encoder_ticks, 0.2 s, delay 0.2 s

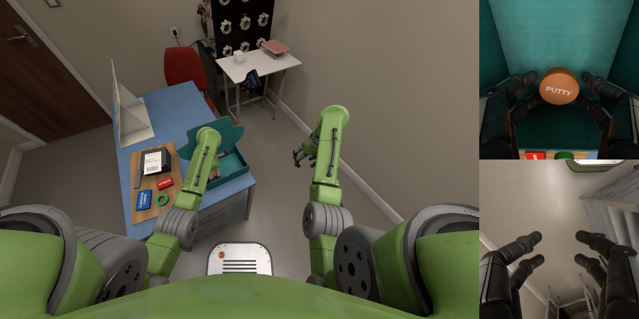R joints 13 -21 89 47 63 -151 -40, 474 -287 971, 0 0 -100, 0 100 0, 43, tips 18 -30 146, 18 30 146, -18 30 146, -18 -30 146. L joints -11 -16 69 49 44 -134 88, 474 143 861, -5 11 -99, -88 -47 0, 55, tips 19 36 147, 18 -36 147, -18 -34 146, -18 34 146. Torso joints 734. Base. Head 0 57. Camera 103 0 1567, 54 0 -84, 0 -100 0
2194,1807,3056,2579,2760,331,1587,43,18,-30,146,18,30,146,-18,30,146,-18,-30,146,1919,1861,2835,2604,2547,524,3045,55,19,36,147,18,-36,147,-18,-34,146,-18,34,146,734,0,0,2048,2049,2699

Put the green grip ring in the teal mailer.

2194,1807,3055,2579,2760,331,1587,43,18,-29,146,18,29,146,-18,29,146,-18,-30,146,1918,1858,2845,2602,2553,516,3050,60,19,38,147,18,-38,147,-18,-36,146,-18,38,146,734,0,0,2048,2049,2699
